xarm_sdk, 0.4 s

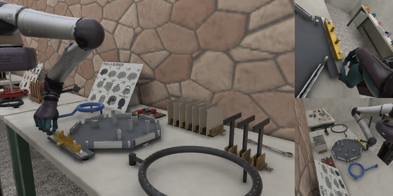R 179 -49 849, 0 0 -100, -45 -89 0, 3, tips 18 33 107, 19 58 107, 7 44 67, -10 42 60, -21 41 54. Base. Camera 157 -1024 1189, 41 89 -22, 91 -42 -2
arm.set_servo_cartesian([178.8, -49.4, 848.7, 179.7, 0.0, -26.7])
arm.set_gripper_position(22)
arm.move_thumb(17.9, 33.2, 106.9)
arm.move_index(18.8, 57.9, 107.4)
arm.move_middle(6.6, 43.5, 67.5)
arm.move_ring(-9.7, 41.9, 59.8)
arm.move_little(-21.4, 40.6, 54.0)
base.move(0.0, 0.0, 0.0)

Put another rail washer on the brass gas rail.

arm.set_servo_cartesian([178.5, -49.3, 844.7, 179.7, 0.0, -26.8])
arm.set_gripper_position(0)
arm.move_thumb(18.0, 35.5, 105.4)
arm.move_index(19.3, 55.2, 105.9)
arm.move_middle(6.6, 43.5, 67.6)
arm.move_ring(-9.7, 42.0, 59.9)
arm.move_little(-21.2, 40.7, 54.0)
base.move(-0.1, -0.1, 0.0)
